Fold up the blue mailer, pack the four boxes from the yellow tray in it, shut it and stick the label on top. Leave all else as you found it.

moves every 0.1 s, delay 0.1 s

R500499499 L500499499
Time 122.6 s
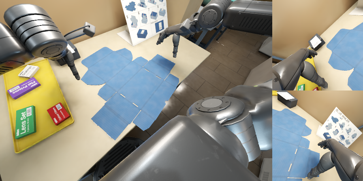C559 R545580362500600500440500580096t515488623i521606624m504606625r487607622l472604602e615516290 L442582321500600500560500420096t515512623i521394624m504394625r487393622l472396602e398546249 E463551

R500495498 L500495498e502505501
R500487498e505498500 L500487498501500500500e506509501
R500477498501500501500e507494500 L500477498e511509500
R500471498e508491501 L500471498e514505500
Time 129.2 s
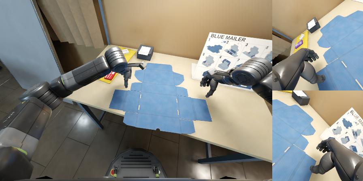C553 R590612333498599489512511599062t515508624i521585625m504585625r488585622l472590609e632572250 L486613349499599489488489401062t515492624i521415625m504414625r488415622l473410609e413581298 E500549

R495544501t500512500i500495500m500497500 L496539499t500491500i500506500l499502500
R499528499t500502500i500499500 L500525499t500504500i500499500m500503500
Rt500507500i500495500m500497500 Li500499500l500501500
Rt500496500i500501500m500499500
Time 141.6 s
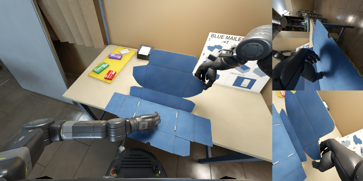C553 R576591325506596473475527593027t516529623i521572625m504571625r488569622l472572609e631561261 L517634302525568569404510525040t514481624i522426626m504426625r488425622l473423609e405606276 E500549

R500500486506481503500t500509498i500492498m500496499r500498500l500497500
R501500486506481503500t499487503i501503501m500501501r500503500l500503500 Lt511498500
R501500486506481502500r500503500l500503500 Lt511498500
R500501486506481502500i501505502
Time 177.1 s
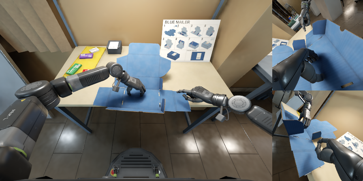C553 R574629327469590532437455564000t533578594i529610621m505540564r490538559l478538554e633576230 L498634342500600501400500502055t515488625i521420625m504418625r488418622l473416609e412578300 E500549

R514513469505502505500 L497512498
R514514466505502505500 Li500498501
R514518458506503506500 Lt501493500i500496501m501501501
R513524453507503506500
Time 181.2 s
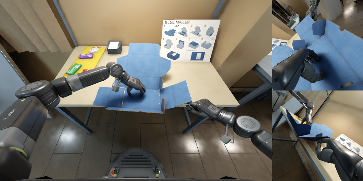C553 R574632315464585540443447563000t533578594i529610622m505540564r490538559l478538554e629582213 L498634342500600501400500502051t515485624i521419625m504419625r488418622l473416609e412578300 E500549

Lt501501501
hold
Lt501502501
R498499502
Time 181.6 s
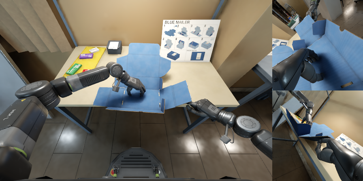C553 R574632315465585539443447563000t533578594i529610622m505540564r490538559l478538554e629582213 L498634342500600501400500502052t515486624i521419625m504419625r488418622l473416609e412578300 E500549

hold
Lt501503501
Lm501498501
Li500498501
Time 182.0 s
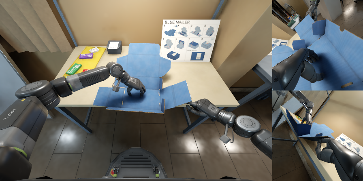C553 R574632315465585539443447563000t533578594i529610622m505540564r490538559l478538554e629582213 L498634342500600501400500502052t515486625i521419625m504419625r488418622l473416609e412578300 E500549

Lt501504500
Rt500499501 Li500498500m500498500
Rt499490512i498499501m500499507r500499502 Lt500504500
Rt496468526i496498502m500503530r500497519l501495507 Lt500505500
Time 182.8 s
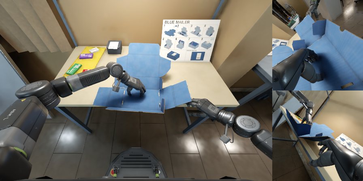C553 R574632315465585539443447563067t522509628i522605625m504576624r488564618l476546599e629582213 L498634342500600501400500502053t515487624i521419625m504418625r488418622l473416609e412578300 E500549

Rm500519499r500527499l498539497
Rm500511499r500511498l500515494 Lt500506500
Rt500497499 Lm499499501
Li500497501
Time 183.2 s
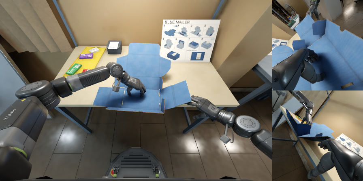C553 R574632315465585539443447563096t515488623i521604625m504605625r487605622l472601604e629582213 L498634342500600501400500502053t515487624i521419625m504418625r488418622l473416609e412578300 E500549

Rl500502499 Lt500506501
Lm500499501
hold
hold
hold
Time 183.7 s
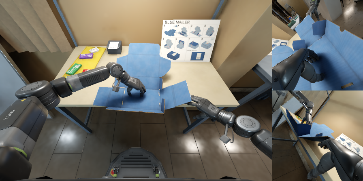C553 R574632315465585539443447563096t515488623i521604625m504606625r487606622l472604602e629582213 L498634342501600501400501502053t515487624i521419626m504419625r488418622l473416609e412578300 E500549

Lt500507500i500497500m500499500
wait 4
Lt500507500
Li500497499
hold
hold
Li500501500m500499500
hold
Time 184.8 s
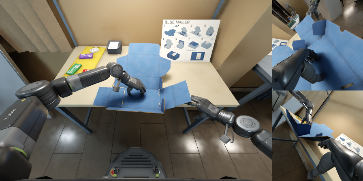C553 R574632315465585539443447563096t515488623i521604625m504606625r487606622l472604602e629582213 L498634342500600501400500502055t515488624i521417625m504419625r488418622l473416609e412578300 E500549

Lt500507501i500502501
Li500502501
hold
Li500502500
Li500502500
Lm500501500
Li500503500
hold
hold
Lt501506500
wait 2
Lt501506499
Li500504499
hold
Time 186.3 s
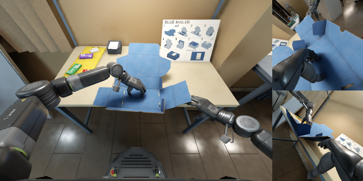C553 R574632315465585539443447563096t515488623i521604625m504606625r487606622l472604602e629582213 L499634342500600501400500502055t515488625i521418626m504419625r488418622l473416609e412578300 E500549

Lt501505500
hold
Lm500500501
Lt501504501i501501501
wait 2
Li501500500
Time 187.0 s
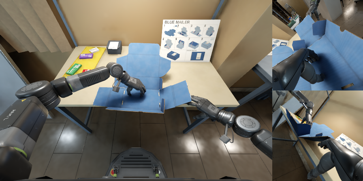C553 R574632315465585539443447563096t515488623i521604625m504606625r487606622l472604602e629582213 L498634342501600501400501502054t515488624i521420625m504418625r488418622l473416609e412579300 E500549

Lt501504501
hold
Li500499500
hold
Li499499500
hold
hold
Li499499500
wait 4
Li501499501m500501500
hold
hold
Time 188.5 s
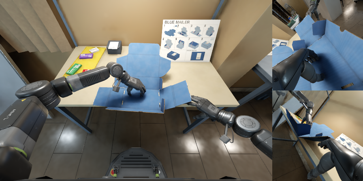C553 R574632315465585539443447563096t515488623i521604625m504606625r487606622l472604602e629582213 L498634342500600501400500502054t515488625i521419626m504419625r488418622l473416609e412578300 E500549

Lt500505500
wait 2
Li501499500
hold
L495509499
L496494498i501499499
L498475498
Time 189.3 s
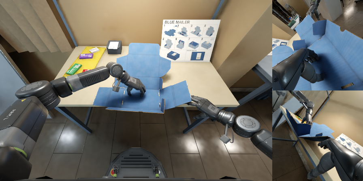C553 R574632315465585539443447563096t515488623i521604625m504606625r487606622l472604602e629582213 L498634342501600501400501502053t515487624i521419626m504419625r488418622l473416609e412578300 E500549

L500457503501497499500t500501500m500499500e494478505
L501451510501491498500t500498500i499503500m500503500r500503500l500502500e494475505
L499456519501484496500t500495500i499505501m500505500r500505500l500505500e493479503
L498461527502479495500e493483501
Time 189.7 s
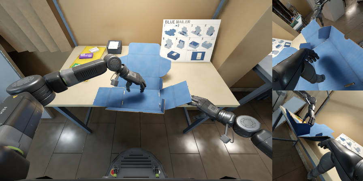C553 R574632315465585539443447563096t515488623i521604625m504606625r487606622l472604602e629582213 L498621342501600501400501497058t515491625i522418625m504419625r488418622l473416609e410572300 E500549

L496465531502475494500t500495500i500503500e494484501
L497465532502473494500t500495500e495483501
L497465532502473494500t500500499e498483502
L497466532503474494500t500496500i500503500m500501500e500483503
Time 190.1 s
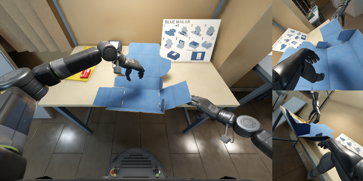C553 R574632315465585539443447563096t515488623i521604625m504606625r487606622l472604602e630582212 L498606354508600505407509465047t515486625i521423625m504424625r488423622l473421609e407565301 E500549

L497467535504474494500t500498500i500501500m500499500
L496471537504474494500t500496500i500501500m500501500
L496475542505473494500t500499500i500499500m500499500
L496480544505473495500i500499500
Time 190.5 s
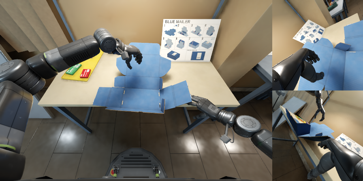C553 R574632315465585539443447563096t515488623i521604625m504606625r487606622l472604602e629581212 L497593368512598513426518435043t515483624i521425625m504424625r488423622l473421609e408558303 E500549

L496485548506473495500
L496488551508474496500
L495491553508474496500e532497510
L495493552508475496500t500502500i500498500m500498500r500498500l500498500
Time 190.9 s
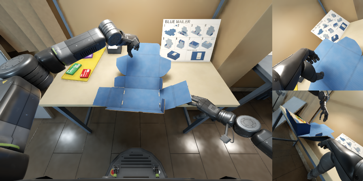C553 R574632315465585539443447563096t515488623i521604625m504606625r487606622l472604602e629581212 L495587388512596525455528415044t515482624i521424625m504423625r488423622l473421609e417557306 E500549

L496501548507479497500
L498508541505486498500i500498500
L499509525503492499500
L499504510
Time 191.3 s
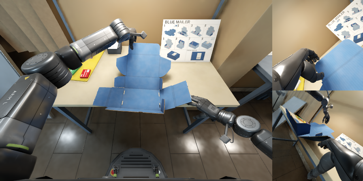C553 R574632315465585539443447563096t515488623i521604625m504606625r487606622l472604602e629582212 L494587409507593537483537409047t515484624i521422625m504422625r488421622l472419609e434557310 E500549

hold
hold
hold
hold
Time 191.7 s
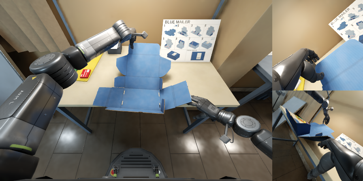C553 R574632315465585539443447563096t515488623i521604625m504606625r487606622l472604602e629582213 L494587410507592538484538409047t515484624i521422625m504421625r488421622l472419609e434557310 E500549

hold
hold
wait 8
L500509505498500500500
L500517508496501501500t500497500i500503500m500503500r500503500l500502500
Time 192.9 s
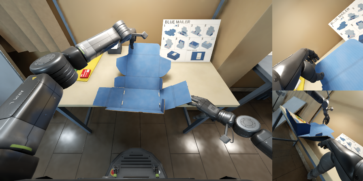C553 R574632315465585539443447563096t515488623i521604625m504606625r487606622l472604602e629582212 L494588410507593537484538409047t515484624i521422625m504421625r488421622l472419609e434558310 E500549

L500513499493501502500t500496500i500501500m500501500r500505500l500505500
L498497487492500502500t500488498i500505499m500503499
L497480478489500502500t500499500i500501500m500501500
L497472474485500502500t500494499i500504500m500503500r500504500l500504500
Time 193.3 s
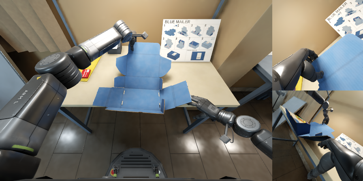C553 R574632315465585539443447563096t515488623i521604625m504606625r487606622l472604602e629582212 L494591408505596528483528406038t515477624i521425625m504424625r488425622l472423609e438558310 E500549

L498469471485500503500t501488497i500508499m500505499r500503500l500502500e499474501
L498472469486500503500t501484497i500510499m500506499r500504500l500504500e497476500
L497474469487500503500t501482495i499511498m500507499e496479499
L497473469488500502500t501489497i499508498m500506499r500505500l500505500
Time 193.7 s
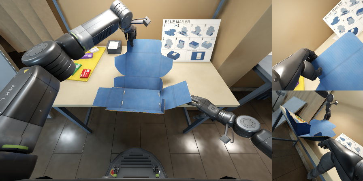C553 R574632315465585539443447563096t515488623i521604625m504606625r487606622l472604602e629582212 L493580397501600509482509402019t516465621i521433624m504429624r488429622l472427609e436549311 E500549

L498474470488500502500t501490497i500508498m500506499r500506500l500506500
L500477472489500502500t501492498i500507499m500506499
L501486481492500501500t500493498i500506499m500505499r500505500l500505500
L500493492t500493498i500507499m500504500r500504500l500504500
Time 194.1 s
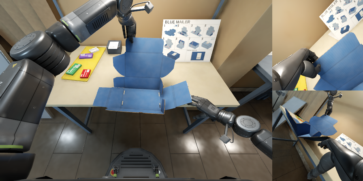C553 R574632315465585539443447563096t515488623i521604625m504606625r487606622l472604602e629582213 L493571385499600493482493402001t517455619i521440623m504437623r488435622l472433609e435542310 E500549

L498498499499500500500t500495498m500503500r500504500l500504500
Lt500494498i500507498r500503500l500503500
Lt500493497i500508498m500502500
Lt501490496i499509497m500503499r500503500l500503500
Li499510497m500503500
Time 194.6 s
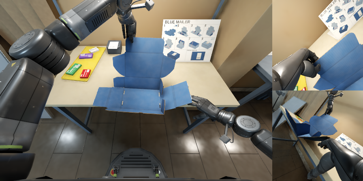C553 R574632315465585539443447563096t515488623i521604625m504606625r487606622l472604602e629582212 L493570384499600492482492402000t517455619i521441624m504441623r488440622l472438609e435541310 E500549

Lt501489496m500503500r500503500l500503500
Li500511497m500503500
Lt501489495i500511496m500504499r500502500l500502500
Lt501488495i500512496r500504498l500502500
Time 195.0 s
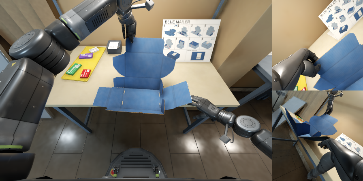C553 R574632315465585539443447563096t515488623i521604625m504606625r487606622l472604602e629582212 L493570384499600492482492402000t517454620i521441625m504442624r488443622l472441609e435541310 E500549

Lt501487494i499513495m500504498
Lm500504499
Lt501486494r500502499l500501500
L499499499
hold
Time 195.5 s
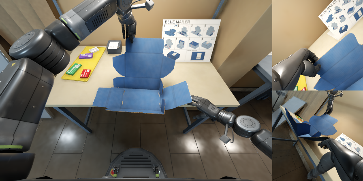C553 R574632315465585539443447563096t515488623i521604625m504606625r487606622l472604602e629582212 L493570384499600492482492402000t517454621i520442624m504443624r487444621l472443609e435541310 E500549

hold
Lt501485493i500513495m501505498l500501500
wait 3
Li500514495r501501500
hold
hold
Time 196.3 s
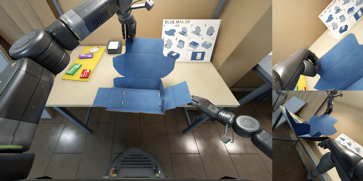C553 R574632315465585539443447563096t515488623i521604625m504606625r487606622l472604602e629582212 L493571384499600492482492402000t517454621i520442625m504443624r487443622l472445609e435541310 E500549

hold
hold
hold
hold
hold
hold
hold
Lt502484492r500501500
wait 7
L498497485t502483492i500515494
L497494471
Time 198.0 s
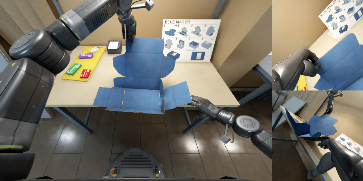C553 R574632315465585539443447563096t515488623i521604625m504606625r487606622l472604602e629582212 L493570383499600492482492402000t517454621i521442625m504443624r488443622l472445609e434541310 E500549

L496492462502500500500
L495494461503500500500e471498494
L495498461503500499500
L496501462503500499500
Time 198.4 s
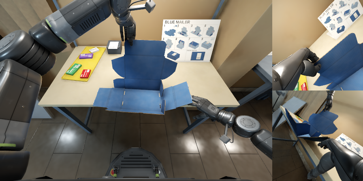C553 R574632315465585539443447563096t515488623i521604625m504606625r487606622l472604602e629582213 L492567371499600496482496402000t518454621i522442625m505443624r488443622l472445609e425542309 E500549

L496504463502500500500
L496507466501500500500
L497508478500500500500
hold
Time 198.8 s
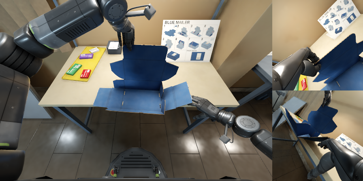C553 R574632315465585539443447563096t515488623i521604625m504606625r487606622l472604602e629582213 L491565358501600502483502402000t518455621i522442625m505443624r488444622l472445609e416542306 E500549

Li498516493m500504499r500499501
hold
Lt501483492i498515494m500503500r500504498
hold
hold
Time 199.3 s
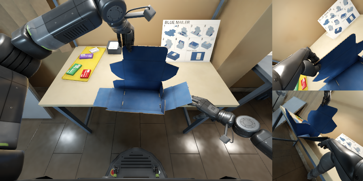C553 R574632315465585539443447563096t515488623i521604625m504606625r487606622l472604602e629582213 L491565357501600502483502402000t518455621i522442625m504443625r488444622l472445609e415542306 E500549

L498509500
Lm500504498r500502500
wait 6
Re497506498
Re492515494 Lt501482491i498516493
Re486524491
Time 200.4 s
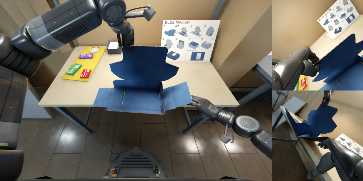C553 R574632315465585539443447563096t515488623i521604625m504606625r487606622l472604602e628584212 L491565356501600502482502402000t518455621i521442625m504443625r487445622l472445609e415542306 E500549

Re482529489
Re478532490
Re474535491
Re470536493
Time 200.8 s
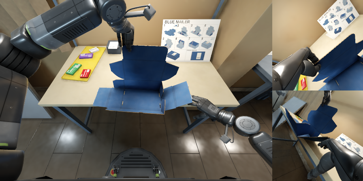C553 R574632315465585539443447563096t515488623i521604625m504606625r487606622l472604602e620596208 L491565356501600502482502402000t517455621i519442624m504443625r487445622l472445609e415542306 E500549

Re467537496
Re465537499
Re473527501
hold
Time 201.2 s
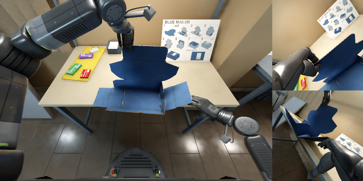C553 R574632315464585539443447563096t515488623i521604625m504606625r487606622l472604602e610607207 L491565356501600502482502402000t517454621i519442624m504443625r487445622l472445609e415542306 E500549

hold
hold
Lt501482491i501516494r500501500
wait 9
R494494499495501504500t500507502i500495501m500495500r500495500l500497502
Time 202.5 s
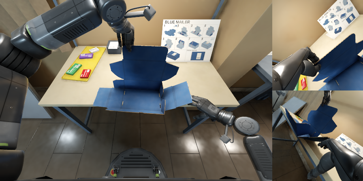C553 R574632315465585539443447563096t515488623i521604625m504606625r487606622l472604602e607610207 L491565356501600502483502402000t518454621i521442625m504443625r487444623l472445609e415542306 E500549

R488489498490501509500i500495501 L499508502498500501500t500481490i498517493
R485486497487502511500t500506501i500497500m500495500r500495500l500497502 L499507503
R484485497487502511500i500502499m500496500r500497500l500497502 L499507504497500501500
R485485497487502511500
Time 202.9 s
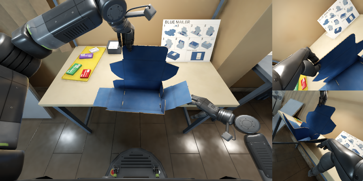C553 R570628314457585531449449569090t515494625i521595627m504601625r487602622l472602604e609609208 L492565357501600501482501402000t517454621i519442625m504443625r487444623l472445609e416542306 E500549

R484486496487502511500
R485486496487502511500t500504501i500506498
R484486496488503510500t500509501i500504499m500498500r500499500
R481487497493506505500t500511501i500503499
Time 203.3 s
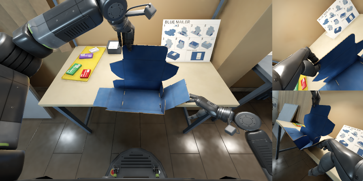C553 R564623312445582517458456579087t515495624i521595627m504599625r487600622l472599605e612606210 L492565357501600500482500402000t516454621i519442625m504443625r487444623l472445609e416542306 E500549

R477489497498510499500t500509501i500501500m500498500
R475490497501512496500t500493499i501503498m500501500 L497507500
R474490496502513495500i501505497
R474490497502513495500i501506496
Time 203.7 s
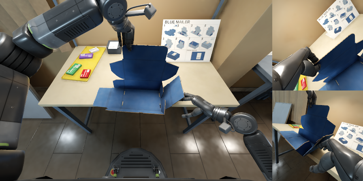C553 R556619310446582519469460586077t515504626i520596627m504597625r487599622l472599605e613605209 L492565357501600500482500402000t516454621i519442625m504443625r487444623l472445609e416542306 E500549

R475490498502513496500i501507498
R481494499504513501500t499500500i501502500
R486500499507512506500t500499500i500498501
R488504499509512509500
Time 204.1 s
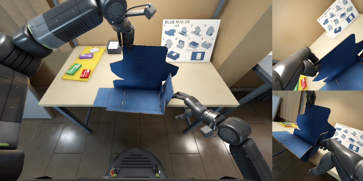C553 R547615309453582533486456589089t515496624i521601625m504598625r487599622l472599605e597616203 L492565357501600500482500402000t516454621i519442625m504442625r487444623l472445609e416542306 E500549

R488505499510512509500m500501500r500501500
R488505499510512508500t500499500i501500500
R488505499509512507500t500501500i501499500r501500500
R488503500506514507500t500501500r500499500e445503477
